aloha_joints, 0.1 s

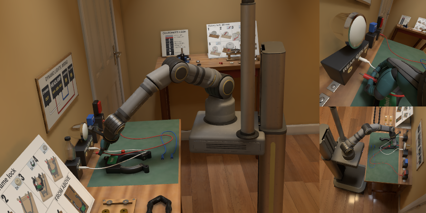R joints -50 55 -11 73 143 -58 -20, 534 274 40, 46 17 -87, 12 -98 -14, 1, tips 15 28 90, 16 46 92, 5 38 53. Torso joints 579. Base. Camera -68 1509 738, 24 -90 -35, -97 -23 -8
[-0.876, 0.964, -0.184, 1.266, 2.504, -1.020, -0.347, 0.02, 0.015, 0.028, 0.090, 0.016, 0.046, 0.092, 0.005, 0.038, 0.053, 0.579, 0.000, 0.000, 0.000]

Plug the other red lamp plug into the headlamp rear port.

[-0.851, 0.985, -0.161, 1.238, 2.479, -1.016, -0.342, 0.00, 0.015, 0.032, 0.089, 0.017, 0.042, 0.090, 0.005, 0.038, 0.053, 0.579, 0.000, 0.000, 0.000]
